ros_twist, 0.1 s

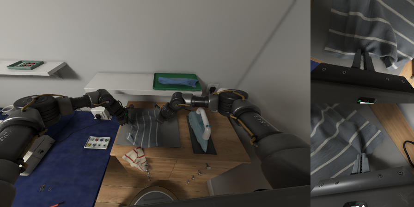R 594 -68 894, 40 26 -88, 82 -54 21, 2. L 575 134 888, 4 -34 -94, -100 -10 0, 9. Base. Head -5 45. Camera 130 -7 1524, 70 -6 -71, -9 -100 0

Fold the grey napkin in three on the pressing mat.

right_twist: {linear: {x: 0.000, y: 0.000, z: 0.000}, angular: {x: 0.00, y: 0.00, z: 0.00}}
right_gripper: {position: 0.003}
left_twist: {linear: {x: 0.000, y: 0.000, z: 0.000}, angular: {x: 0.00, y: 0.00, z: 0.00}}
left_gripper: {position: 0.006}
cmd_vel: {linear: {x: 0.000, y: 0.000}, angular: {z: 0.00}}
head: {pan: 0.00, tilt: 0.00}
